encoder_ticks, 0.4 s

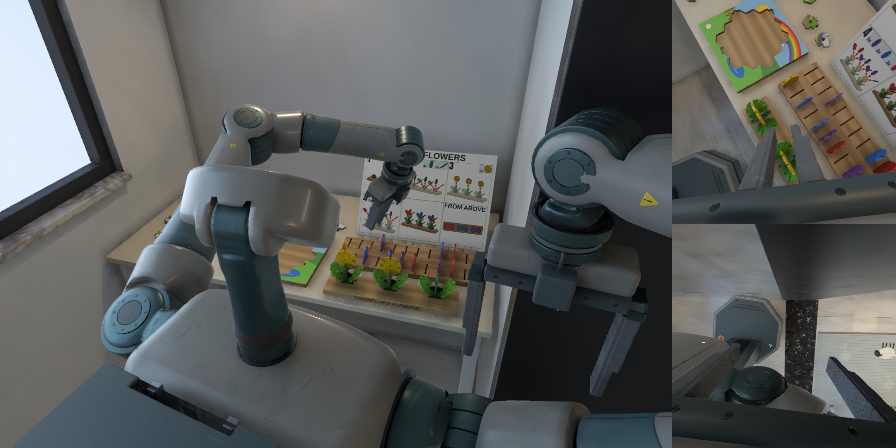R joints 6 122 58 140 -21 95 -109, 185 -278 421, 0 0 -100, 0 -100 0, 128. L joints 113 14 -111 85 -83 94 140, 680 123 228, 15 37 -92, 96 -28 5, 23. Torso joints 613. Base. Camera -216 -247 845, 74 40 -54, 44 -89 -5
2116,3440,2712,3641,1812,3128,804,128,3333,2209,788,3010,1098,3118,3635,23,613,0,0,2048

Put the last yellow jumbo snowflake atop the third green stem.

2116,3440,2712,3641,1812,3128,804,128,3358,2312,761,3128,988,3041,3442,22,613,0,0,2048
